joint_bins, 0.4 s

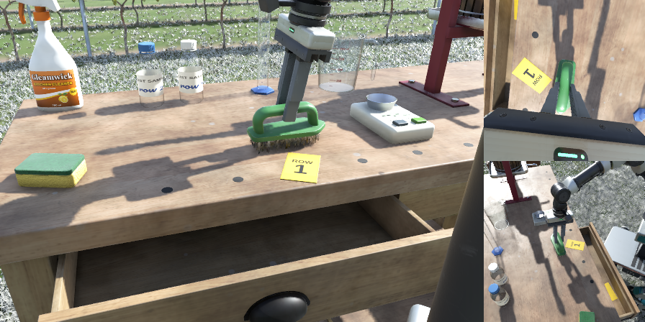R joints -27 44 27 73 -12 61 -86, 447 454 953, -3 16 -99, 67 74 10, 25. Torso joints 153. Camera -245 177 1230, 78 42 -46, 47 -88 0

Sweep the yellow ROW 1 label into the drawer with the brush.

141 102 133 175 134 108 128 1 128
